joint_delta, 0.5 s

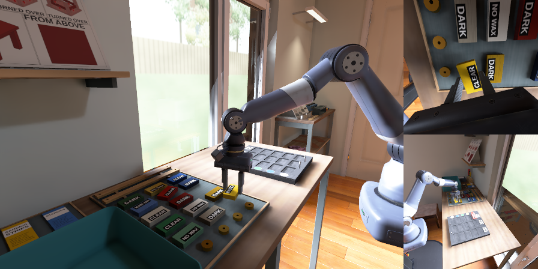R joints -30 51 61 0 68 -65, 552 282 52, 0 0 -100, 100 9 0, 39. Torso joints 427. Base. Camera 313 886 395, 49 -84 -24, -87 -50 -1

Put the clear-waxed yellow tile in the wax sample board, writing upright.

R601421578495502883491
